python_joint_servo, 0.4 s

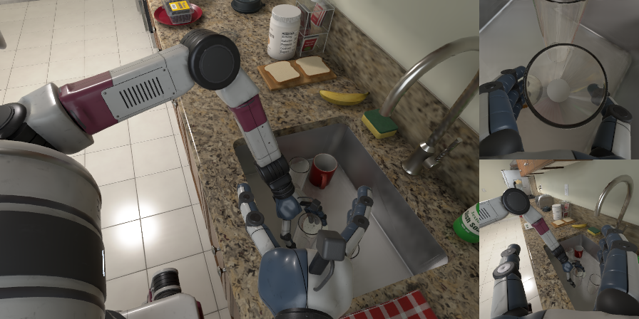R joints 142 56 53 140 -13 10 36, 442 -17 531, 43 89 -16, 90 -44 0, 126, tips 0 -75 145, 23 74 147, 0 74 147, -23 74 147. L joints 107 13 16 88 84 -18 -63, 600 105 82, 31 -54 -78, -87 -50 0, 99, tips 0 59 145, 23 -58 147, 0 -58 147, -23 -57 147. Torso joints 225. Camera 300 -181 865, 21 59 -78, 95 -31 2
right.servo_j([2.471, 0.972, 0.931, 2.440, -0.232, 0.180, 0.625])
right.gripper.move(0.126)
right.move_thumb(0.000, -0.075, 0.145)
right.move_index(0.023, 0.074, 0.147)
right.move_middle(0.000, 0.074, 0.147)
right.move_ring(-0.023, 0.074, 0.147)
left.servo_j([1.875, 0.221, 0.281, 1.544, 1.466, -0.305, -1.091])
left.gripper.move(0.099)
left.move_thumb(0.000, 0.059, 0.145)
left.move_index(0.023, -0.058, 0.147)
left.move_middle(0.000, -0.058, 0.147)
left.move_ring(-0.023, -0.057, 0.147)
torso.move(0.225)

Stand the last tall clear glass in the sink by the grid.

right.servo_j([2.476, 0.973, 0.930, 2.440, -0.230, 0.179, 0.626])
left.servo_j([1.958, 0.218, 0.256, 1.606, 1.441, -0.312, -1.039])
left.gripper.move(0.100)
left.move_thumb(0.000, 0.060, 0.145)
left.move_ring(-0.023, -0.058, 0.146)
